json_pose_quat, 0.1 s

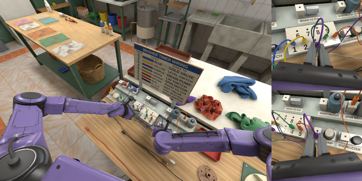R 449 -30 124, 68 4 -73, 5 -100 -1, 12. L 504 145 110, 51 -45 -73, -66 -75 0, 12. Base. Camera 124 25 798, 62 21 -76, 32 -95 0
{"right": {"position": [0.449, -0.030, 0.124], "rotation": [0.011, -0.930, -0.022, -0.366], "gripper": 0.012}, "left": {"position": [0.504, 0.145, 0.110], "rotation": [0.131, 0.870, -0.329, 0.343], "gripper": 0.012}, "base": [0.000, 0.000, 0.000]}

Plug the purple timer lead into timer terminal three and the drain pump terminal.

{"right": {"position": [0.469, -0.029, 0.155], "rotation": [0.008, -0.930, -0.024, -0.368], "gripper": 0.000}, "left": {"position": [0.507, 0.128, 0.098], "rotation": [0.129, 0.870, -0.329, 0.344], "gripper": 0.000}}
